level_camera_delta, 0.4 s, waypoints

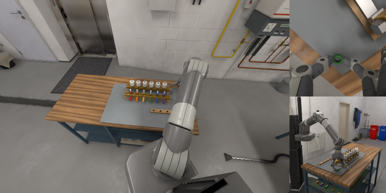R 363 816 743, 2 100 -2, -63 2 78, 21, tips 0 -23 176, 30 112 167, 0 21 177, -30 111 168. Base. Head -22 51. Camera 862, 0 77 63, 100 0 0

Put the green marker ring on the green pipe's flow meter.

R500484500500500500485t500504498i500488506m500492498r500498502 B500500500
